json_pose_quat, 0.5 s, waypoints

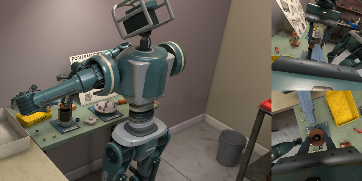R 389 195 966, 0 35 -94, 100 0 0, 47. L 389 254 986, 0 -97 -24, -100 0 0, 0. Base. Camera -1000 974 1891, 65 -61 -46, -64 -76 11
{"right": {"position": [0.389, 0.195, 0.966], "rotation": [0.128, -0.695, -0.696, -0.127], "gripper": 0.047}, "left": {"position": [0.389, 0.254, 0.986], "rotation": [0.437, 0.555, -0.557, 0.437], "gripper": 0.000}, "base": [0.000, 0.000, 0.000]}

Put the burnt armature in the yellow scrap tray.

{"right": {"position": [0.390, 0.164, 0.997], "rotation": [0.127, -0.695, -0.696, -0.127], "gripper": 0.037}, "left": {"position": [0.389, 0.260, 0.986], "rotation": [0.437, 0.554, -0.557, 0.437]}}
